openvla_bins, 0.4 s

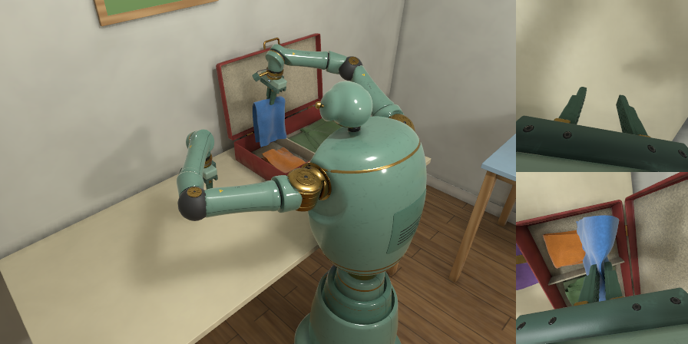R 53 -305 1669, -10 70 70, -65 -58 49, 10. L -190 68 1410, 0 80 60, -63 -47 62, 50. Base. Camera 1037, -4 -82 -57

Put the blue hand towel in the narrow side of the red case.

117 128 152 137 123 133 13 128 128 128 128 128 128 115 128 128 128
